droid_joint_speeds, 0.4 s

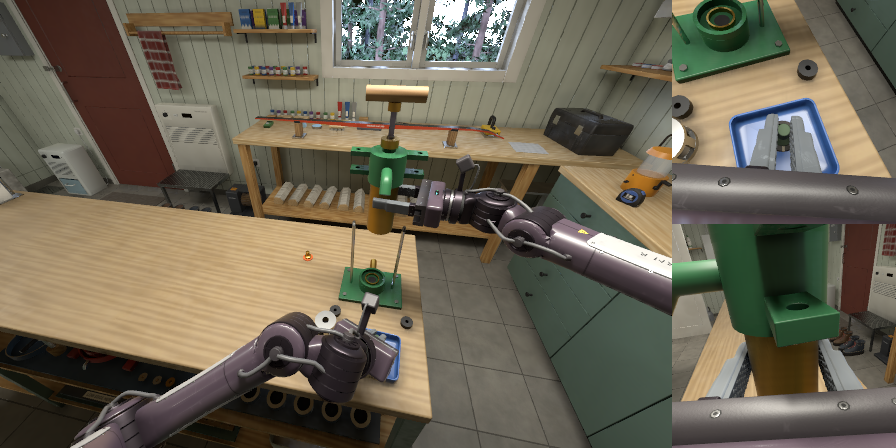R joints 92 46 -100 87 6 37 90, 627 -8 307, 21 98 -5, 98 -22 0, 58. L joints 23 25 -48 127 -53 -75 88, 437 -25 76, 64 -30 -70, -43 -90 0, 11. Torso joints 744. Base. Camera 144 13 589, 79 13 -60, 16 -99 0

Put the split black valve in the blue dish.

[0.00, 0.01, 0.00, 0.01, 0.00, 0.00, 0.00, 0.57, 0.02, 0.06, -0.07, 0.02, 0.06, 0.03, 0.00, 1.00, 0.000, 0.000, 0.000, 0.000]
